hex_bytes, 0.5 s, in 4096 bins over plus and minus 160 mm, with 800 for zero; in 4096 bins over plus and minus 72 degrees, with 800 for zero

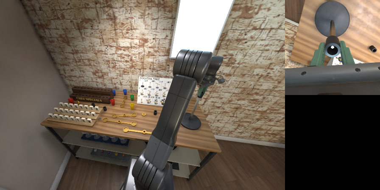R 429 397 573, 0 100 -1, -93 -1 -37, 30. Base. Head 9 36. Camera 1487, 0 58 81, 100 0 0

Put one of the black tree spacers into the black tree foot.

8037F7A4B80C78780DC23800800800800800
